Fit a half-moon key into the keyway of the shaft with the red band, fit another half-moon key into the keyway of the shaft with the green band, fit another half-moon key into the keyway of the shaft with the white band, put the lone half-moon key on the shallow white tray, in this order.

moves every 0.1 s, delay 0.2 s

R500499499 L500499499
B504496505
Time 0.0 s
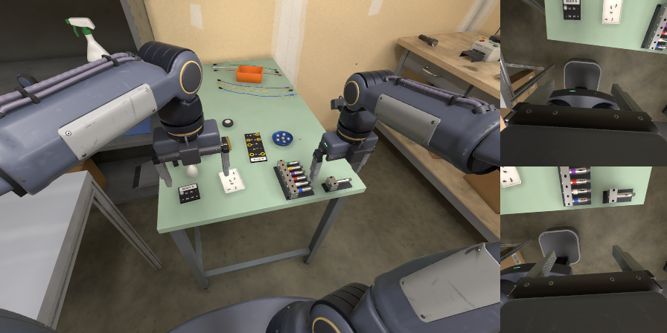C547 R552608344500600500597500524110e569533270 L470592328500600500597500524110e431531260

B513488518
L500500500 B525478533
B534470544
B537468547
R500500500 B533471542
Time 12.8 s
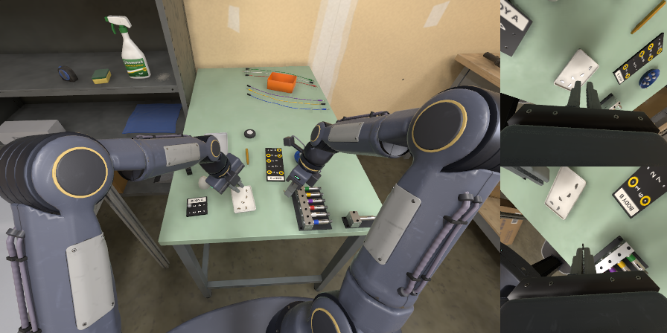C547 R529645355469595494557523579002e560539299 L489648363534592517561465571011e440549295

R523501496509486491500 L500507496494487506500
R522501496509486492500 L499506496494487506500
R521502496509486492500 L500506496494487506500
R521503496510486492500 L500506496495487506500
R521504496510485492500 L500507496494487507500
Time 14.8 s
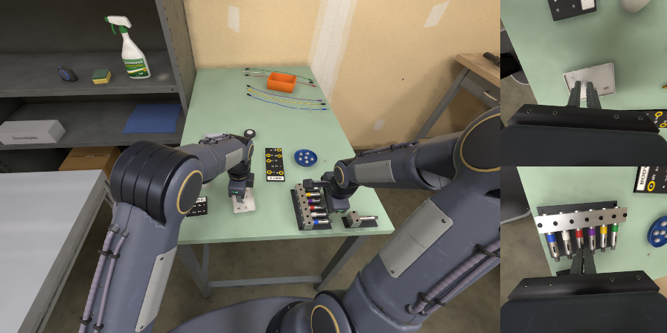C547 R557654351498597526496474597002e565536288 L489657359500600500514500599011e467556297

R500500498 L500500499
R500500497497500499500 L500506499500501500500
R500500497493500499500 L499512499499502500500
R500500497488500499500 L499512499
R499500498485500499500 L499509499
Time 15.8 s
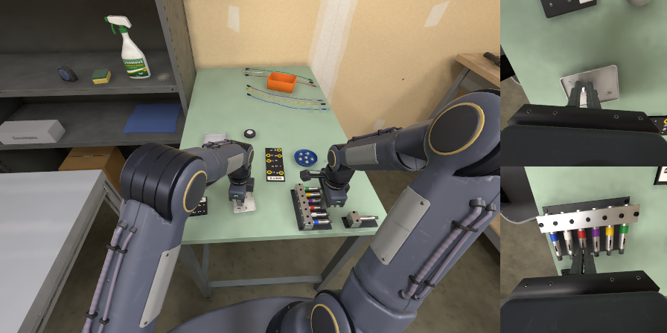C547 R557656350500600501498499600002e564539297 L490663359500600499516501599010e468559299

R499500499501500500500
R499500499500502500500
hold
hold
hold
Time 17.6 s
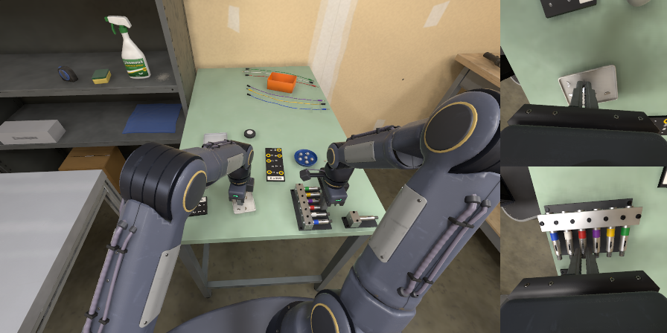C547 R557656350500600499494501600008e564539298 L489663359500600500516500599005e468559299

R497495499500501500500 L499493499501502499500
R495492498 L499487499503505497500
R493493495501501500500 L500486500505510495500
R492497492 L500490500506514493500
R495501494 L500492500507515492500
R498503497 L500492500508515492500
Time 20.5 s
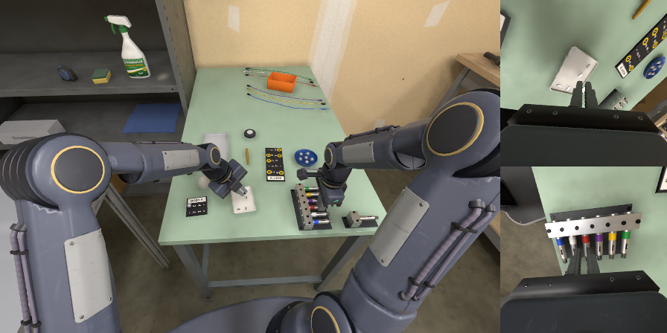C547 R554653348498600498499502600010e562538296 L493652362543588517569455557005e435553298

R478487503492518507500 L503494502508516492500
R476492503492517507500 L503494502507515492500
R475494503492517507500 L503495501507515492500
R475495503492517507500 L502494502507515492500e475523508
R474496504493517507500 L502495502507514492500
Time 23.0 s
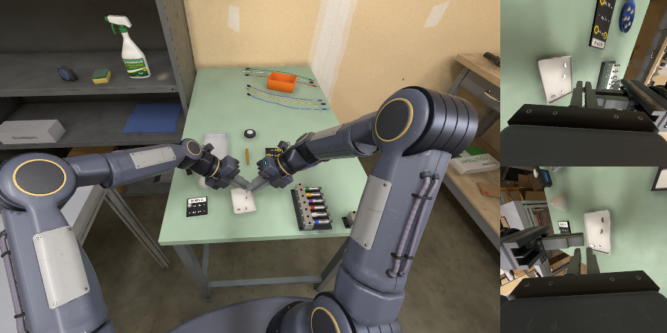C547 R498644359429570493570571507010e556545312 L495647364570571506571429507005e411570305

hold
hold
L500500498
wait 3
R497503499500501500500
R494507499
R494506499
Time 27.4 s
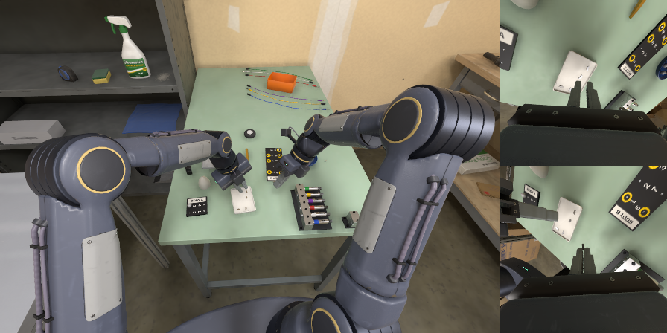C547 R521644363458590490567538564002e556543308 L492651364526596509578473556011e441554300

R522501504509486491500 L503510497494488512500
R522501504510486491500 L503510497495489511500
R521501503510486492500 L502507497496491509500
R522501503510485492500 L501505497496490506500
R522501504509486492500 L500502498498474503500
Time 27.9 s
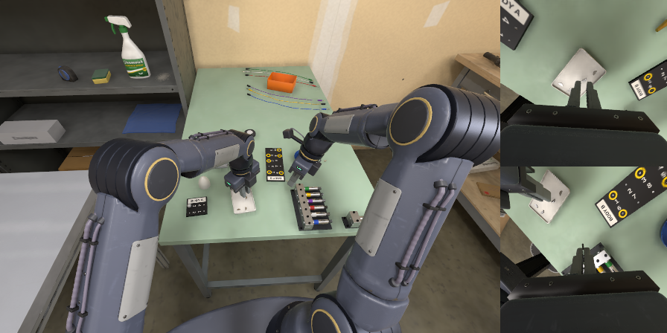C547 R533645365474597497551516584002e557541305 L494657363504600502567495574011e458558302

R522501504509485492500 L500501499499456501500
R522502504509485492500 L500499499500447500500
R521503504510486492500 L499500499500446500500
R521504503510486492500 L499500499500445500500
R520505503509486492500 L499499499501446500500
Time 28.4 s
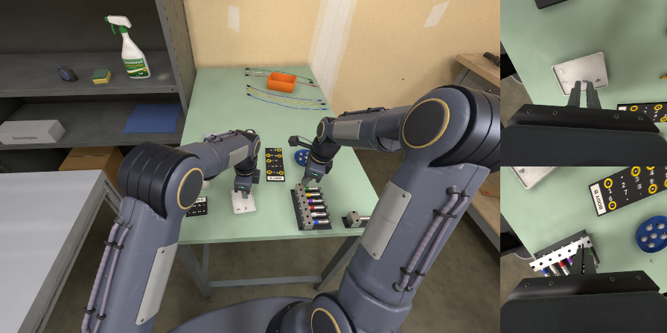C547 R545647368487599508527495596002e559540302 L494657363500600500508500600011e466560301

R519508503509486492500 L499498499501445500500
R516510502509488493500 L500499499500447500500
R512508501507491494500 L500500499500451500500
R508505500504494496500 L499500499500457500500e521507493
R504503500503495497500 L498499498500466500500e530511490
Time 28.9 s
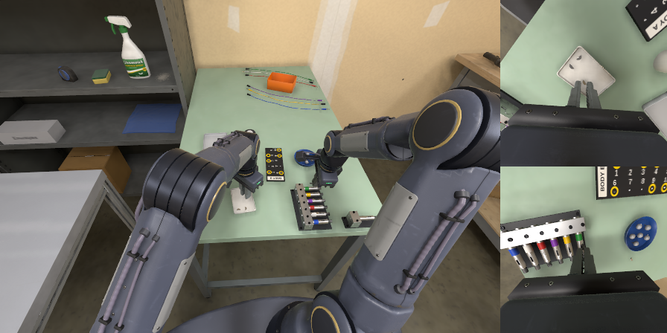C547 R555651370497597522502478597002e561539300 L494658363500600500421500561011e475560297

L500499498500480500500
R500499499
hold
hold
hold
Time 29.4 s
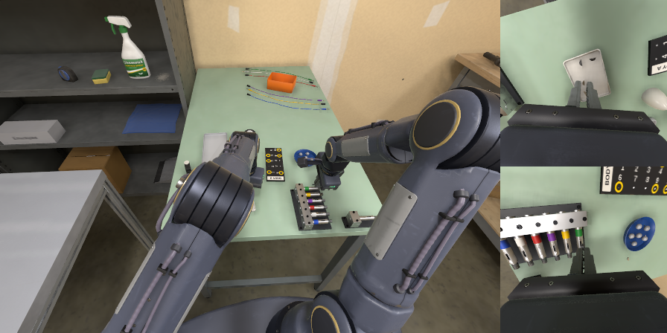C547 R556653370499597526495474597002e561540300 L494658363500600500403500525011e485563293

R500503499
R500508499
R499509499
R499505499
R499502498 L499499499
R500501497 L499500499500498500500e505504499
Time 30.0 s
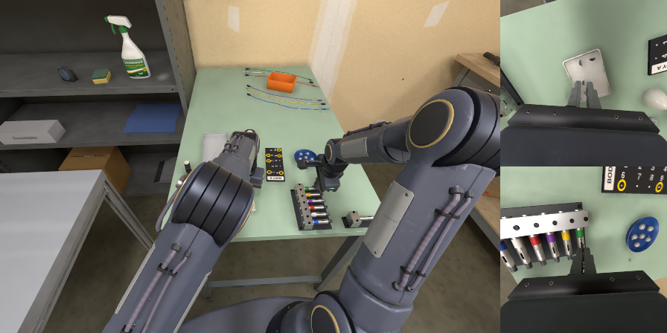C547 R556655370499597526496474597002e561540302 L494658363500600500403500526011e485563293

R500501496497500500500 L500506497500493500500e519512495
R500501496493500500500 L501512496500489500500e530521492
R500501497488500499500 L501511497501491500500e524518495
R500501497484501499500 L500508499e509510499
R499501498484502499500 L499506499
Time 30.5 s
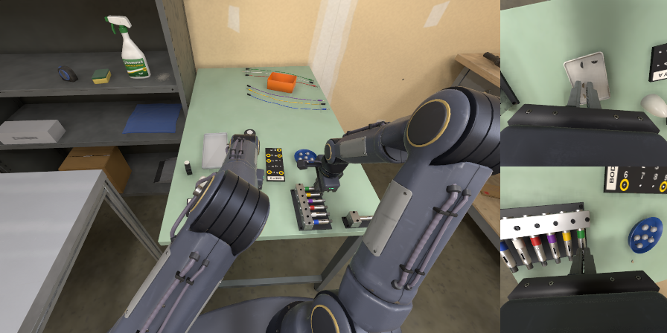C547 R557656370498598522496478597002e561541303 L494660362500600500401500517011e492568291

R499501498487502499500 L499505498
R499501499493498499500 L500502499
R499501500499494500500
R499501500501496500500
R500501499501501500500
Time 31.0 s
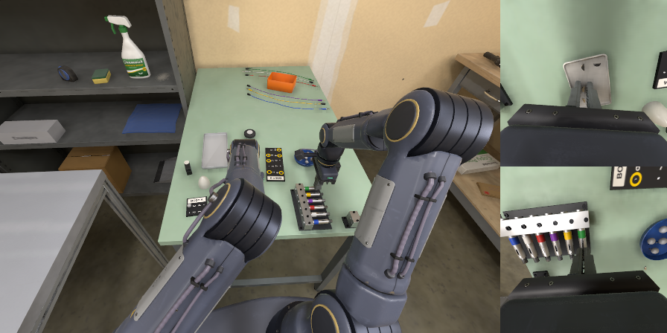C547 R557656370500600499496501600002e559545311 L494663362500600500401500514011e494570291

hold
hold
R499500499
R499499499500500500510 L500500499500500500496
R499499499500500500507
hold
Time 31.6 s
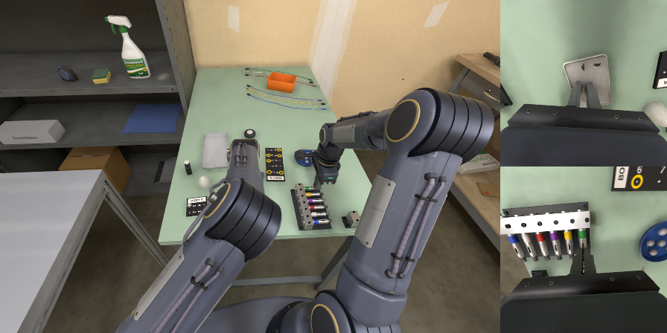C547 R556656370500600500494500600002e560545311 L494663362500600500401500514011e494570291

hold
R500499499 L499500498500500500497
hold
hold
L499500499500500500508
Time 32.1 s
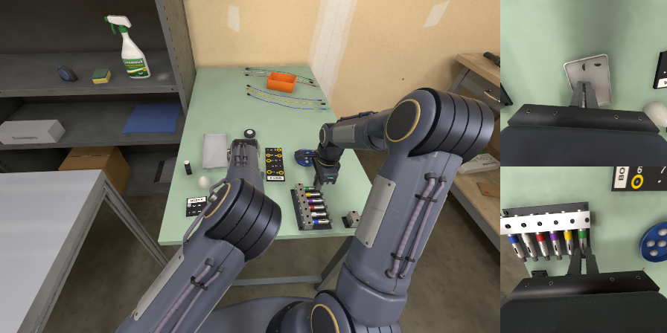C547 R556656370500600500494500600008e560545311 L494663362500600500401500513004e494570291

hold
hold
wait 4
R497495499500501500500 L499495499
R494492498 L499489499
R492493495500501500500 L500484499
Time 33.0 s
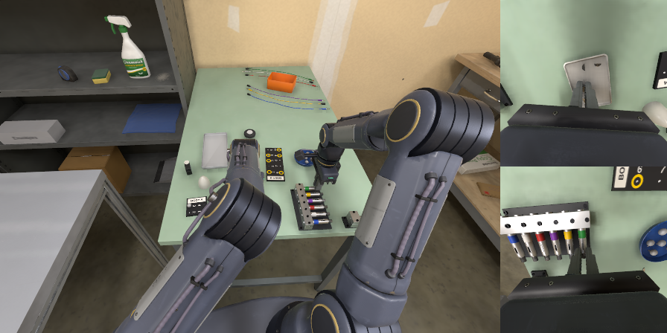C547 R556656370500600500494500600008e560545311 L494663362500600500401500513005e494570291

R493497492 L500483499500504500500
R495500493 L500488499500523500500e496494500
R498503497 L499495499500542500500
R499505499 L499500499500552500500
R499506499 L499500499500555500500
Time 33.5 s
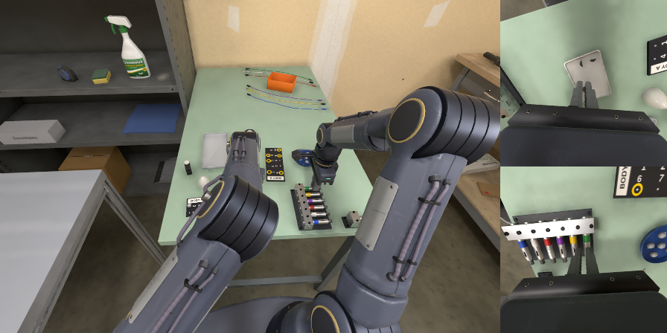C547 R554654368500600500496500600008e559544309 L494657362500600500406500535005e493567290

R499506499 L500499499500554499500
R499509498 L500499499500555499500
R499511498 L499499500500555500500
R499512498 L499500500500551500500
R499513498 L500500500500532500500
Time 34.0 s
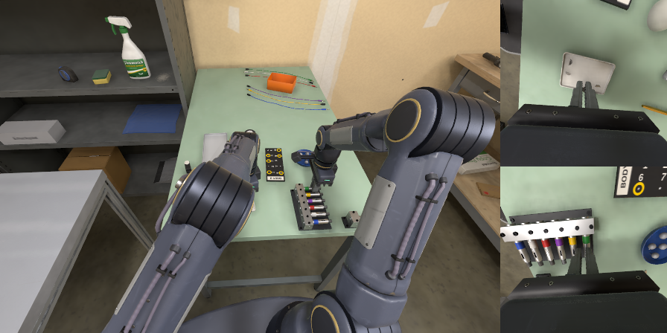C547 R554656369500600501496499600007e559545311 L494657362500600500479500598005e485563293

hold
hold
hold
L499499500500500500500
R499511498499500500503 L499499500500504500500
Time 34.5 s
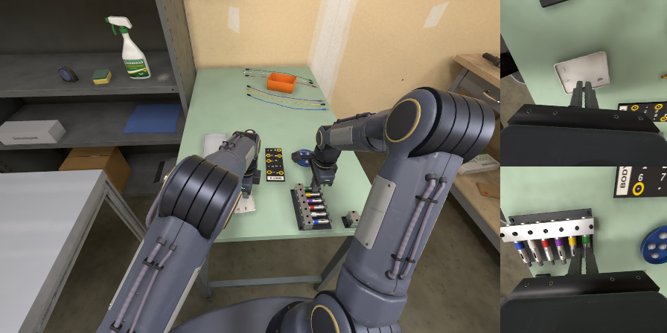C547 R554656369500600501496499600007e559545311 L495657363500600500517500599005e481561295

R499500498498501500500 L500499500500522500500
R498488498497503501500 L500499500500539499500e490497503
R494479498496508503500 L500497499502535497500
R490475496494514505500 L499496498504519494500
R484480494492517507500 L499494499506512491500
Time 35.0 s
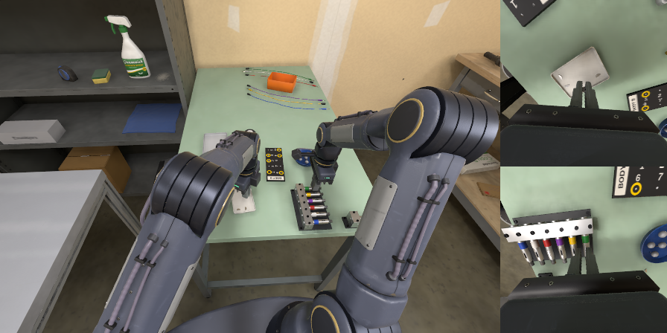C547 R553653368499600498499502600010e559544309 L494657362501600500551500586005e478560295

R479486495492517507500 L499494500507513489500
R477492495492517507500 L500493500507514488500
R475494494492517507500 L500493500507514488500
R475496493492517507500e494502505 L500494500507514488500
R475496494492517507500 L500494500508515488500
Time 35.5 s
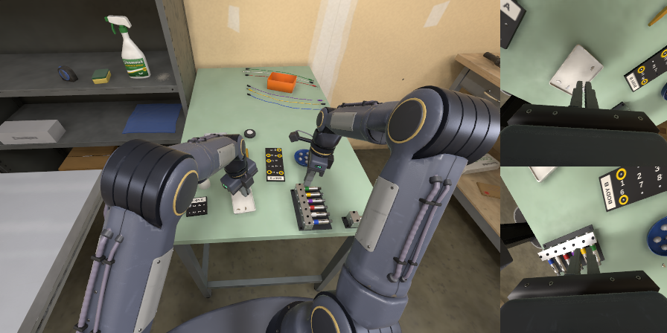C547 R544645366484598487528517594010e559543308 L495654363520598509570480569005e467553295

R476496494492517506500 L500493501508514488500
R475495494492517507500 L500493501507514488500
R474496494493517507500 L500493500507514488500
R475496494493517507500 L500493500507515488500
R475496493492517507500 L500493500508515488500
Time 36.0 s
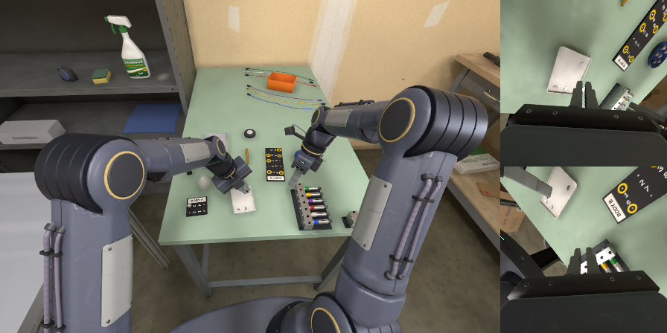C547 R531643363467592481552535578010e557544310 L495651363543589513578456544005e449551297

R475496494492518507500 L499494500508515488500
R475496494492517507500 L500494500507514489500
R475495494492517507500 L500494500506513489500
R476495494492517507500 L500495500505510491500
R475496494493517507500 L499496500504507494500
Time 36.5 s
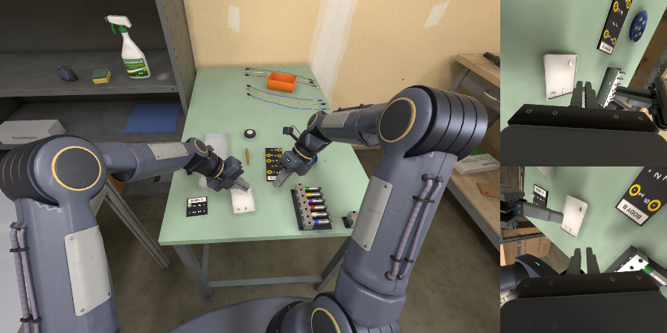C547 R518641361450584481568552552010e556544310 L495648364564576510575436516005e431556301

R475497494493517507500 L500498499502504497500
R475498495492517507500
R477501496492517506500
R479505497493515506500
R482508499496511504500
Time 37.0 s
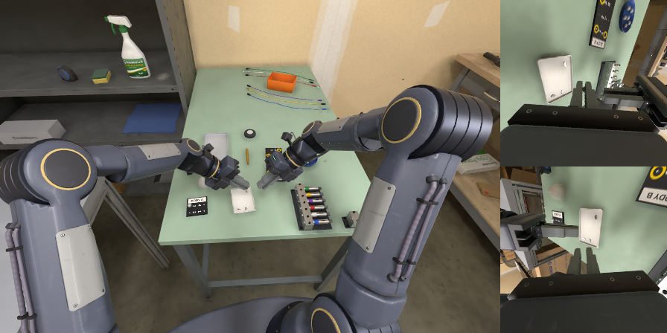C547 R505640359435575488572566521010e557543309 L495647364570571507571429507005e424560303

R486510501498506503500
R492507500499503501500
hold
R500499499 L500499499
hold
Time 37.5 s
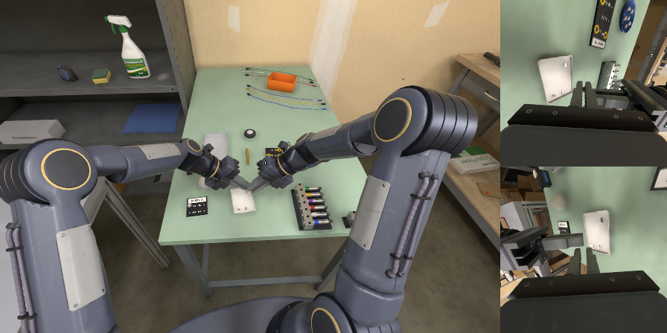C547 R498644359430571493571571506010e556545312 L495647364570571507571430507005e425560303

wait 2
R496502499
R494505499500499501500
R494505499
R496503500
hold
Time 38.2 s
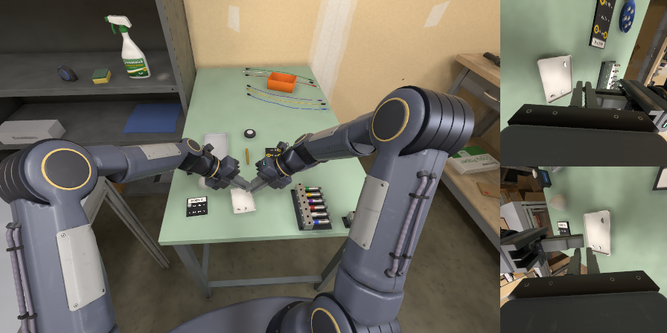C547 R497645359430571493570571507010e555546313 L495647364570571507571430507005e425560303

R499500499
R500500499500500500490
hold
hold
hold
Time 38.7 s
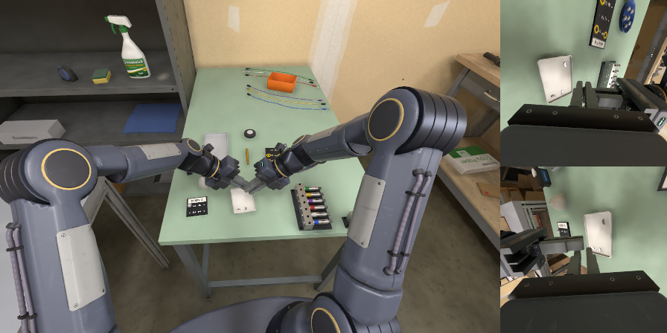C547 R496646359429570493570571507010e555546314 L495647364570571507571430507005e425560303

hold
hold
L499499499500500500510
L499499499500500500506
hold
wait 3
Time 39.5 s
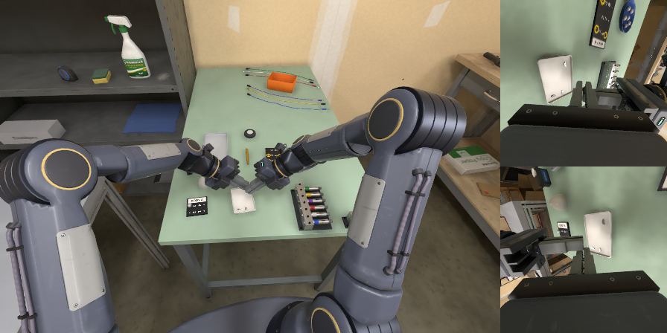C547 R496646359429570493570571507002e555547314 L495647364570571507571430507013e425560303

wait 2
L497496500
R500498498 L494494501
R506494498502498498500 L495494501
R513490497503495497500 L497497500
R518490496506491495500 L498498499
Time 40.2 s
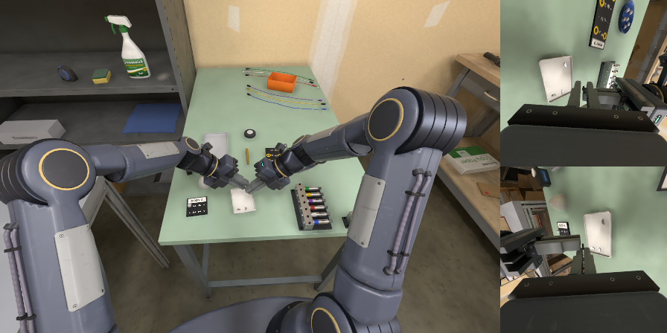C547 R496646359429570493570571507002e555546314 L494645365570571507571430507011e424559302

R521494495508487493500 L498498500
R523498494509485492500 L498497500
R523500494509486492500
R523500494510486492500 L498498499
R522501493509486492500 L498497499
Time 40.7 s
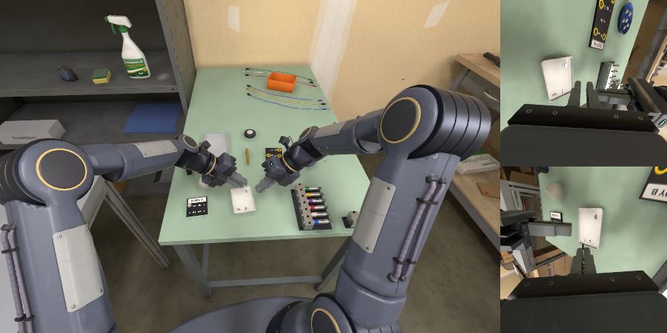C547 R505643357438578489573562527002e556543309 L493644365570571507571430507011e424559302

R523501493510485491500 L497497499
R522502494509485492500 L498498500
R522501494509485492500 L498498500
R522501493509486492500 L498498499
R523501493510486492500 L498497499
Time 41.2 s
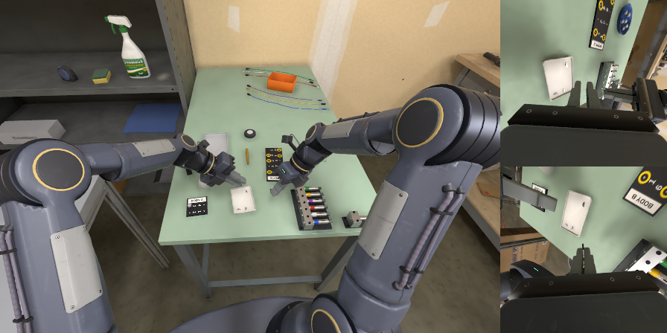C547 R518644354453588489570544556002e558540303 L492644365570571507571430507011e423559302

R523501493509486492500 L498497499
R522501494509486492500 L498497500
R522501493509485491500
R523501493510485491500 L498498499
R523501494510486492500 L498498499
